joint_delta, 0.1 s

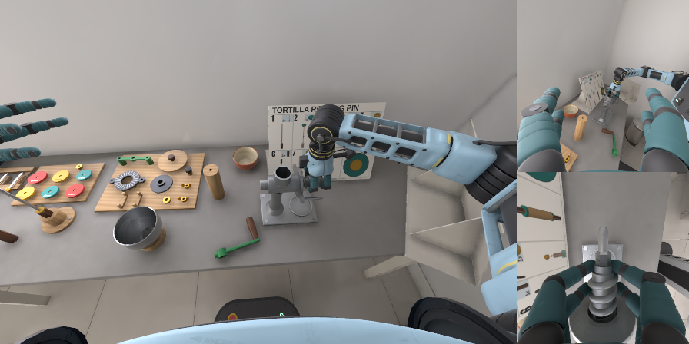R joints 79 48 -89 107 -103 92 59, 454 -201 950, 0 -13 -99, -100 -1 0, 15, tips 19 -15 130, 19 16 130, -19 23 131, -19 -23 131. L joints 3 50 37 101 -47 91 -127, 413 347 1231, 34 -94 -7, -90 -34 26, 112, tips 19 66 131, 19 -66 131, -19 -66 131, -19 66 131. Torso joints 749. Base. Camera 129 -4 1442, 61 -4 -80, -7 -100 0

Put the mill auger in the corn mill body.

R501491503500503502508485t499521491i500467480m500462480r500536481 L499499502501500501500500 B500500500
